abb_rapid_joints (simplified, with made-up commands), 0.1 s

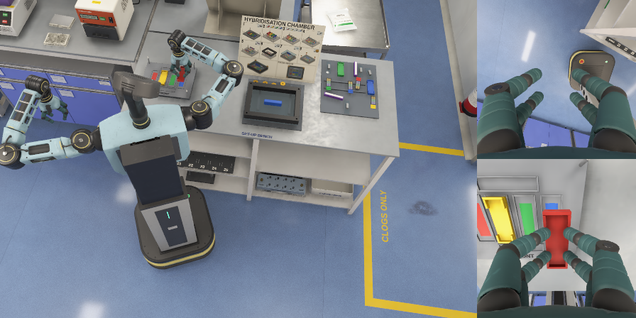R joints 82 50 -76 98 -94 99 -20, 494 -231 102, 0 0 -100, -41 -91 0, 16, tips 19 -15 131, 19 17 131, -19 17 131, -19 -15 131. L joints 117 94 -100 127 -81 105 -56, 339 369 161, 0 0 -100, 0 -100 0, 38, tips 19 27 131, 19 -27 131, -19 -27 131, -19 27 131. Torso joints 663. Base. Camera -875 -74 1660, 46 -16 -88, -29 -96 3
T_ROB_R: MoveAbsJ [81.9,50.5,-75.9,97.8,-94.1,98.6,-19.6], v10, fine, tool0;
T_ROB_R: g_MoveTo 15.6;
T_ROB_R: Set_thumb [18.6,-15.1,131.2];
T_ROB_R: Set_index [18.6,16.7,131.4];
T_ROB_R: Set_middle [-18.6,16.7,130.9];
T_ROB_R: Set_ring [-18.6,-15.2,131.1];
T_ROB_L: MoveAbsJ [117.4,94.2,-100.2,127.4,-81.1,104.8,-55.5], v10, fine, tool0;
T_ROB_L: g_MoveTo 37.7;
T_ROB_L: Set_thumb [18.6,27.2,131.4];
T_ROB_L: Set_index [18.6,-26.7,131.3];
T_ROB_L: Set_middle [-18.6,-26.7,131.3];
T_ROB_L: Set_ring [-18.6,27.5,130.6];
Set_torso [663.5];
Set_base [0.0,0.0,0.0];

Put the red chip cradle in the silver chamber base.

T_ROB_R: MoveAbsJ [83.3,36.8,-77.1,86.7,-96.2,98.4,-16.8], v600, fine, tool0;
T_ROB_R: g_MoveTo 0.7;
T_ROB_R: Set_thumb [18.6,-8.3,129.2];
T_ROB_R: Set_index [18.6,6.7,128.3];
T_ROB_R: Set_middle [-18.6,9.0,128.2];
T_ROB_R: Set_ring [-18.6,-7.9,128.4];
T_ROB_L: MoveAbsJ [117.4,94.3,-100.2,127.4,-81.0,104.8,-55.6], v10, fine, tool0;
T_ROB_L: g_MoveTo 37.0;
T_ROB_L: Set_index [18.6,-27.3,131.0];
T_ROB_L: Set_middle [-18.6,-27.3,131.0];
T_ROB_L: Set_ring [-18.6,27.7,130.6];
Set_base [-0.1,-0.1,0.0];
